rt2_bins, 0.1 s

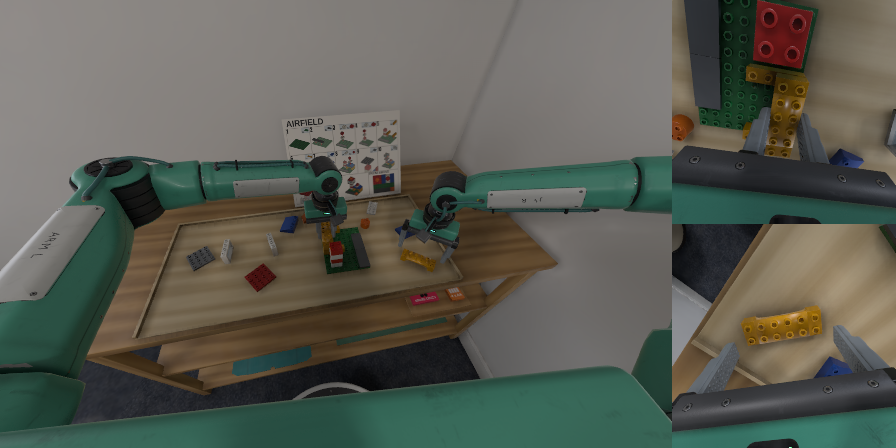R 498 -287 54, -1 1 -100, 55 84 0, 110. L 584 -19 55, -1 1 -100, -8 100 1, 30. Base. Camera 136 -9 570, 68 -6 -73, -9 -100 0

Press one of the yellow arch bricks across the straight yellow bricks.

0 128 128 128 128 128 128 1 128 128 126 128 128 128 210 128 128 128
